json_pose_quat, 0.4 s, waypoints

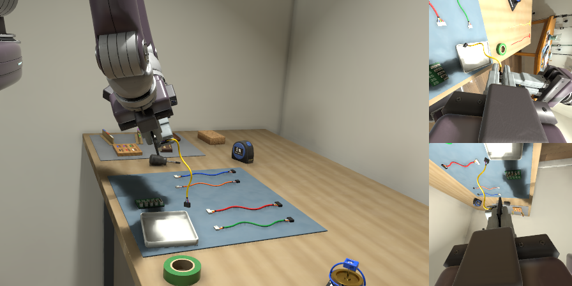R 422 -84 194, 25 67 -70, -94 0 -33, 9. L 449 -54 183, 21 -74 -64, -22 -67 71, 11. Camera 377 -860 387, 20 95 -25, 98 -19 7
{"right": {"position": [0.422, -0.084, 0.194], "rotation": [0.361, -0.693, 0.609, 0.137], "gripper": 0.009}, "left": {"position": [0.449, -0.054, 0.183], "rotation": [0.400, 0.904, -0.057, 0.142], "gripper": 0.011}}

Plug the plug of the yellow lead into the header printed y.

{"right": {"rotation": [0.362, -0.692, 0.609, 0.135], "gripper": 0.000}, "left": {"position": [0.455, -0.055, 0.186], "rotation": [0.396, 0.902, -0.072, 0.153], "gripper": 0.000}}
